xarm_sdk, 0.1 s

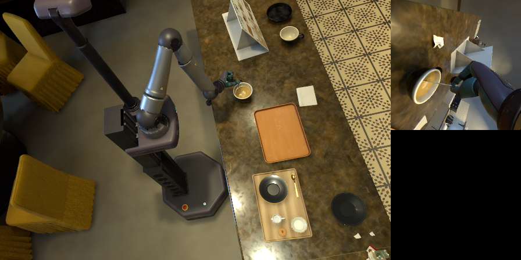R 490 247 136, 83 9 -56, -20 97 -14, 0, tips 15 38 125, 17 51 125, 6 45 65, -10 42 57, -22 41 52. Base. Camera 440 -692 1532, -14 44 -89, 97 -13 -21
arm.set_servo_cartesian([489.7, 246.6, 135.7, -165.5, 55.0, -156.4])
arm.set_gripper_position(0)
arm.move_thumb(15.0, 38.4, 124.9)
arm.move_index(16.7, 50.7, 125.4)
arm.move_middle(6.4, 45.0, 64.6)
arm.move_ring(-9.9, 42.3, 57.3)
arm.move_little(-21.7, 41.0, 52.2)
base.move(0.0, 0.0, 0.0)

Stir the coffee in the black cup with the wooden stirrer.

arm.set_servo_cartesian([512.8, 284.0, 135.5, -165.4, 54.9, -156.5])
arm.set_gripper_position(2)
arm.move_thumb(15.9, 46.2, 122.5)
arm.move_index(17.7, 43.3, 123.2)
arm.move_ring(-10.0, 42.0, 57.5)
arm.move_little(-21.2, 40.5, 52.5)
base.move(0.0, -0.1, 0.0)
